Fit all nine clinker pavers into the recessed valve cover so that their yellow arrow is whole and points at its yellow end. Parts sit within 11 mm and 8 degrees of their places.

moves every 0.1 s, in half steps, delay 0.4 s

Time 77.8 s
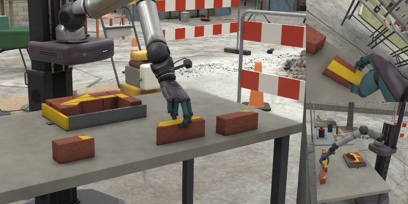C514 R523619646500600500550500413042t515519624i524575625m507576625r490540558l479540553e489516738

R423392560506500504500t504534489r500501499l500501499
R401412577508498503500
R385444590510498505500e439398541
R381470596510496505500e431406531
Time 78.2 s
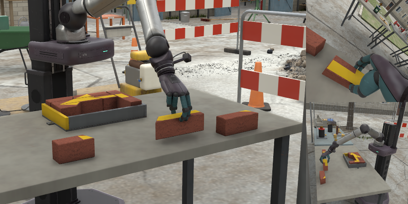C514 R522612647500600500550500413042t515518624i524575625m507575625r490541557l478541551e488510741

R378486599511496506500e427416526
R378492599511496506500
R376494600511498506500
R376494600509498507500
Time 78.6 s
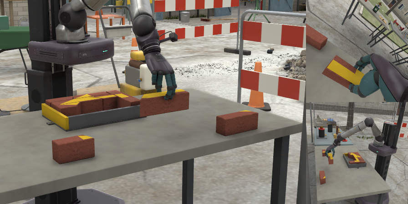C514 R508597658498600504550504414042t515518624i524575625m507575625r490542556l478542551e481493750

R376496600509498507500
R378496599511496506500
R381498596511496506500
R387500591511496506500
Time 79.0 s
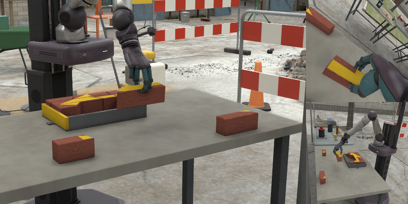C514 R489596675495599509552511415042t515519624i524575625m507576625r490542556l478542551e468479754

R404506578508498505500
R426514559506498504500
R454516537
Re492500486
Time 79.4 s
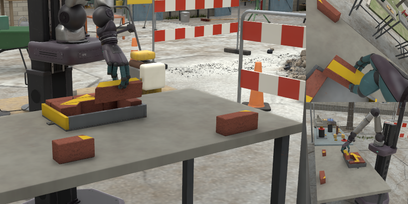C514 R469596691491599514552517416042t515519624i524575625m507576625r490542556l478542551e456470758

R490504508
hold
R496496501
hold
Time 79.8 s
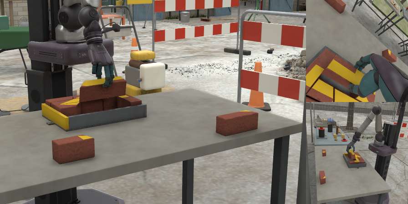C514 R455598702489598518553521418042t515519624i524575625m507576625r490542556l478542551e448466759

hold
R498500501503500501500
R498506501
R498520501
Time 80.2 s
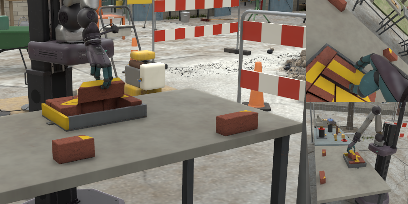C514 R454599703488598518553521418042t515519624i524576625m507576625r490542556l478542551e448467759

R497530499
R498542501
R496546501
R498548505
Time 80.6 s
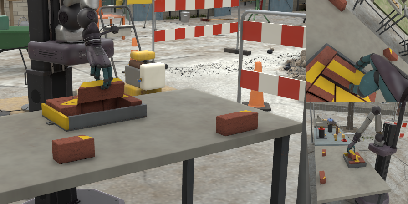C514 R454599703488597519553522418042t515519624i524576625m507576625r490542556l478542551e449467758

R496546506
R496540506
R496530506
R495520504
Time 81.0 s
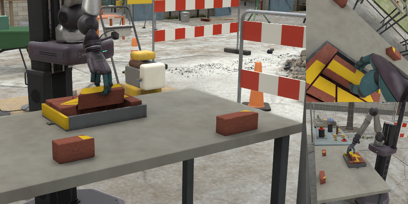C514 R454606703488597519553523418042t515519624i524576625m507576625r490542556l478542551e455471752

R498516505t502526493i499486497m499486496r500501500
R497512503t500509499i500495500m500495499
Rt500499500i500501500m500501500r500499500
R501500497t500497500i500504500m500503500r500499500
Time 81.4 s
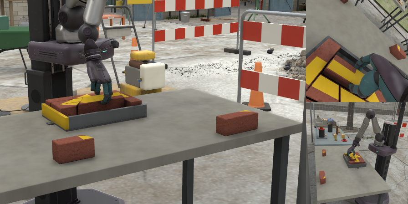C514 R454614703488597519553523418042t515519624i524576625m507576625r490542556l478542551e463478747

R502498495t500497500i500506500m500506500
R504498494t500495500i500505500m500506500r500500503l500498504
Ri500501500m500502500r500499504l500499503
Rt500500499r500499508l501498506
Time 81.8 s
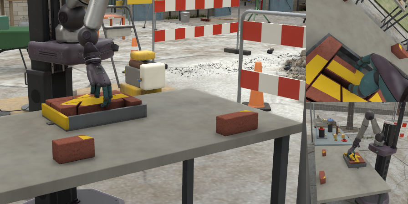C514 R454616704488597519553522418045t515516625i524576626m507576625r490542556l478542551e466481745

Rt500502499l500500503
Rt500504500l500500503
Rt500505500r500500502l500500502
R497498499t500506500
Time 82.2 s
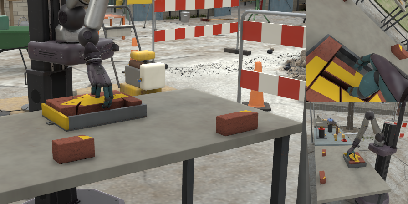C514 R454616703488597519553523418057t515510625i524581626m507582625r490541559l478541553e465481745

R497494499t500507500
R497488499t500507500l500500501
R497478499t500507500
R498468501t500506500
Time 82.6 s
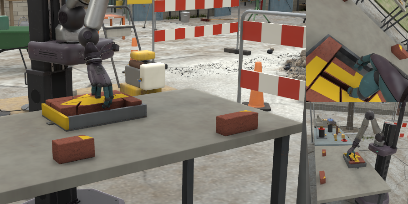C514 R454616703488597519553523418057t515509624i524580625m507581625r490540565l478540558e465481745

R496458491t500502500i500503500m500503500l501499501
R494448474497500499500t500496500
R491448439497500497500t500495500
R486456398494500496500t500496500
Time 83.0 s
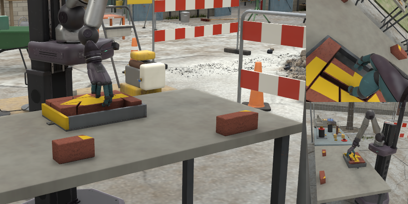C514 R454614703488597519553523418051t515514624i524580625m507581625r490540566l478540559e464479746

R482470365493500494500
R479484347492500495500
R479494341492500495500t500499500
R478498339492500495500
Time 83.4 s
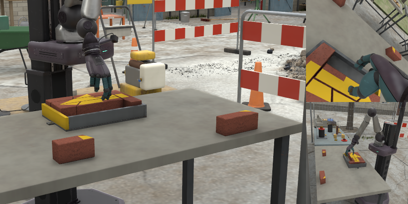C514 R454606697489598518553521418056t515512624i524583625m507583625r490540566l479539560e455473749

R478498339492500495500
R478498339490500495500
R481500340489502494500
R481500340489502494500
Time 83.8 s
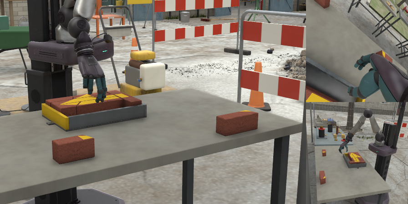C514 R451604673491599514553516417058t515511624i524583625m507584625r490540566l479539560e454477739

R480500338491502493500
R480500338491500493500
R481512340489500494500
R482530344489500494500
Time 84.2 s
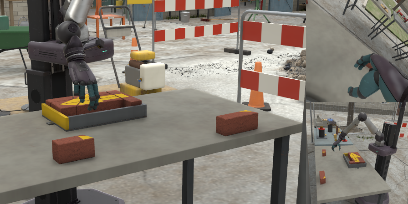C514 R448604646494599509554511416058t515510624i524583625m507584625r490540566l479539560e455488725

R483542363490500495500
R486544392
R492534430494500496500
R497518465
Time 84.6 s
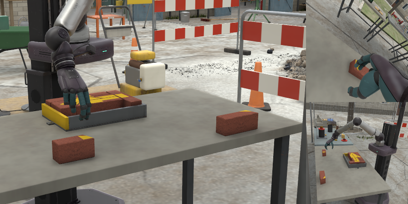C514 R445605619498600505554505416058t515510624i524583625m507584625r490540566l479539560e452503711

hold
hold
hold
hold
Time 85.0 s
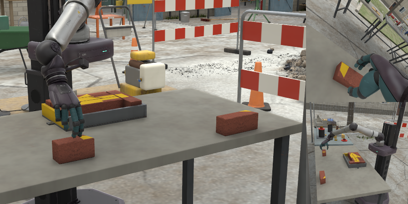C514 R442612601499600502554502416058t515510624i524583625m507584625r490540566l479539560e445520700

hold
hold
R501498504
R502498506
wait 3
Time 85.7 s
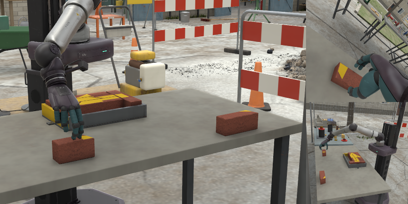C514 R443612600500600501554500416058t515510624i524583625m507584625r490540566l479539560e444522699

R501508502
R501518502498500501500
R501528502
R499528503
R499522503
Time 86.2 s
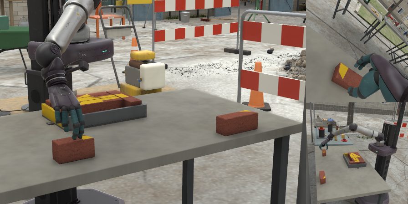C514 R443612601500600501554500416058t515510624i524583625m507584625r490540566l479539560e444522699

R499512503t500506500i500494500m500494500
R501506504t500512500i500488500m500488500
R501504504t500512500i500488500m500488500
Rt500507500m500489500
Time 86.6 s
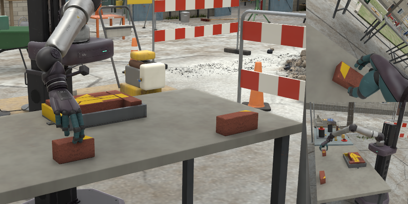C514 R443616601500600500554500416058t515510624i524583625m507584625r490540566l479539560e444524698

Rt501511498i499495499m499495498r500500499l500500499
Rt502525494i498489497m499490496r500500497l500500497
Rt503535490i498484496m499486494
Rr500500497l501500497
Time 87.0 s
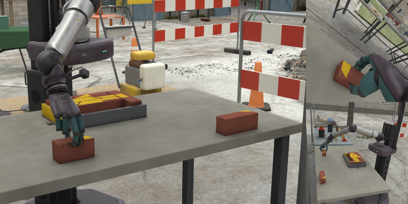C514 R443618600500600500554500416044t515517625i524576626m507576626r490540566l479539560e444525698

R499500503t504535489i498481495m500482494r500500497l501501498
Rl501501498
Rr500500497l500500498
R499494503
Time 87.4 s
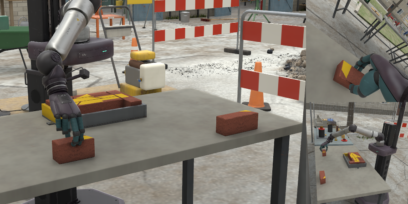C514 R443618601500600500554500416042t514518624i524575625m506575625r490540563l479539557e444525698

R500482504i498481496r500501497l500500498
R500458506500498500500
R502424510498494501500
R506396521497480499500r499501498l500501499
R510384541497462499500
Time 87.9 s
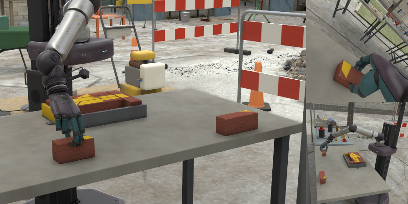C514 R443618601500600500554500416042t515518624i524575625m507575625r491540559l479539554e444525698

R513400566497444499500
R517424583499426496500r500502499l500501499e471434520
R521454597499414496500e468452512
R522476601499408496500e470470505
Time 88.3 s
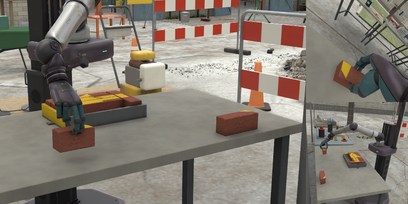C514 R444608602500600500559500419042t515518624i524575626m507575625r490541557l479540552e445519700

R523488603499406496500
R523494603500406496500
R523494603500406496500
R523496605502406495500
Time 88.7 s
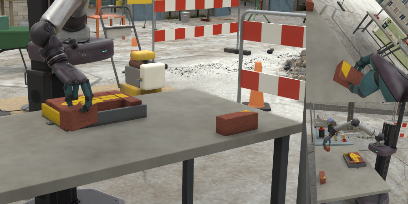C514 R446597615501600499586498449042t515518624i524575626m507575625r490543556l478542551e441508703

R523496605502406495500
R523496605502406495500
R523496603504406494500
R523496603505406496500
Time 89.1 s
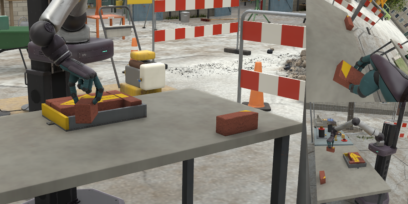C514 R450596631504600499600496499042t515518624i524575626m507575625r490543556l478542551e439505704

R525496602505406496500e536494516
R525496604506406498500e544488524
R525494604506406498500
R525496604506406498500
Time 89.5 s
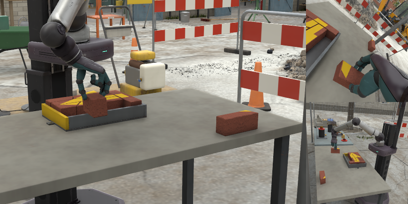C514 R454596648506600502587494549042t515518624i524575626m507575625r490543556l478542551e442505706

R525496604506406500500
R525496604506406500500
R525496604504406500500
R525496604504406500500
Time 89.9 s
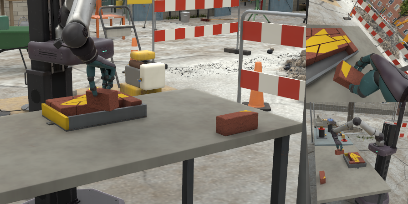C514 R458596664505600508550491586042t515518624i524575626m507575625r490543556l478542551e449503709

R524496600505408502500e583480588
R524498594505414502500e597494602
R518504579503428503500e599508601
R514510559503446503500e581516582
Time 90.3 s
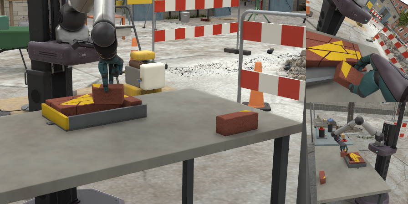C514 R463596681500599511500489599042t515518624i524575626m507575625r490543556l478542551e459499718

R506512536503466501500e555518554
hold
R498502507
hold
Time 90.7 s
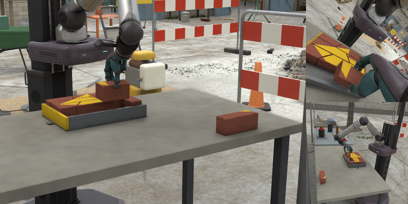C514 R466597696494599512456487589042t515518624i524575626m507575625r490543556l478542551e473496733

R498496501501500502500
hold
hold
R496500500
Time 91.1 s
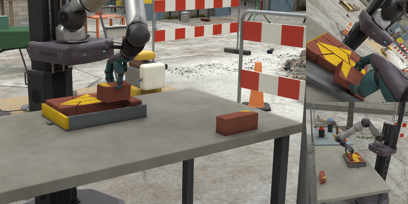C514 R467599699493599512446486583042t515518624i524575626m507575625r490543556l478542551e480498740

R496506500e513516501
R496518500e523528504
R497528499
R498538501
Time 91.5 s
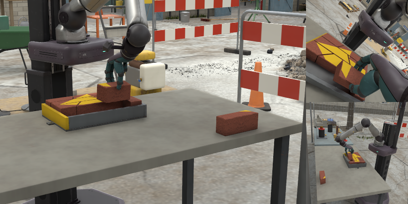C514 R467599699492599512446485583042t515518624i524575626m507575625r490543556l478542551e480498740

R498542501e525542497
R499544503e529546502
R500542504e527544502
R500536504
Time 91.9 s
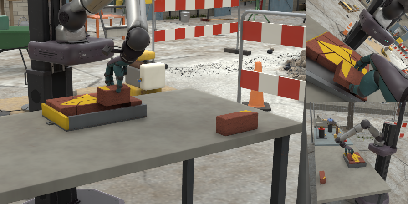C514 R467603699492599513447485583042t515518624i524575626m507575625r490543556l478542551e483502740

R498530505
R497520503
R497516503t503527493i499486497m499487496
R499508503t501509499i500495499m499495499
